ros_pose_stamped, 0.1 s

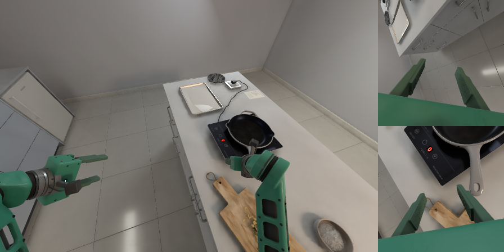R 541 -179 1075, 48 5 -88, 4 -100 -3, 71. L 415 334 1186, 58 -23 -78, -73 29 -62, 70. Base. Head 6 50. Camera 277 8 1617, 64 7 -77, 10 -99 0
right_pose: {position: {x: 0.5410, y: -0.1786, z: 1.0749}, orientation: {x: -0.969, y: -0.016, z: -0.246, w: 0.020}}
right_gripper: {position: 0.0711}
left_pose: {position: {x: 0.4153, y: 0.3337, z: 1.1857}, orientation: {x: -0.531, y: 0.781, z: -0.273, w: 0.185}}
left_gripper: {position: 0.0698}
base: {forward: 0.0000, left: 0.0000, turn_left: 0.000}
head: {pan: 0.104, tilt: 0.872}

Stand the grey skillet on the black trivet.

right_pose: {position: {x: 0.5669, y: -0.2257, z: 1.0684}, orientation: {x: -0.951, y: 0.033, z: -0.307, w: -0.005}}
right_gripper: {position: 0.0665}
left_pose: {position: {x: 0.4154, y: 0.3337, z: 1.1857}, orientation: {x: -0.531, y: 0.781, z: -0.272, w: 0.185}}
base: {forward: 0.0001, left: 0.0000, turn_left: 0.000}
